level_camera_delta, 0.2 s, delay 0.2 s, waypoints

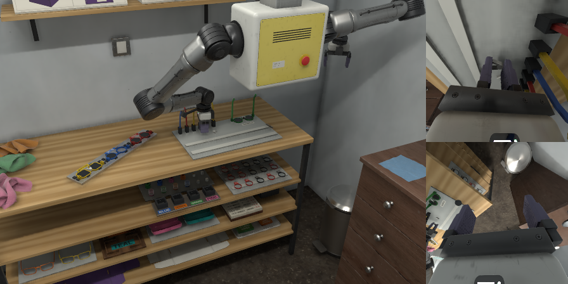R 608 653 1862, 0 100 0, 98 0 -18, 94. L -39 911 1661, 0 100 0, -19 0 98, 20. Base. Camera 959, 0 51 86, 100 0 0

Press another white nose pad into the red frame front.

R500500500 L476481460499535500496 B500500500
